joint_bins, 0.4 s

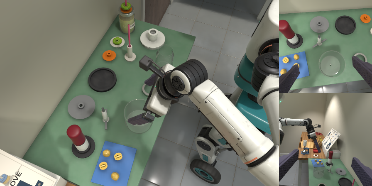R joints 49 35 1 114 -59 84 -20, 372 -109 473, 0 99 -13, 100 0 -1, 128. L joints 74 120 -56 134 -79 72 33, 324 450 257, 46 1 -89, 23 -97 11, 128. Torso joints 383. Base. Camera 125 742 897, 30 -42 -86, -82 -58 0

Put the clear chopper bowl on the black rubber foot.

128 128 128 128 128 128 128 255 83 62 142 127 82 168 222 255 128 128 128 128
